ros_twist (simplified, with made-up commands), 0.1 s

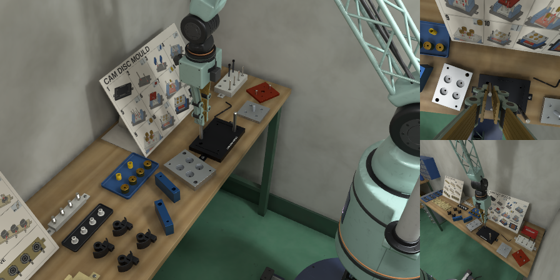R 659 -19 134, 0 -2 -100, -1 -100 2, 11. Camera 54 994 1122, 36 -64 -68, -87 -50 1

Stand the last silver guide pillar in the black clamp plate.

twist: {linear: {x: -0.005, y: 0.005, z: -0.024}, angular: {x: 0.00, y: 0.00, z: 0.00}}
gripper: {position: 0.000}
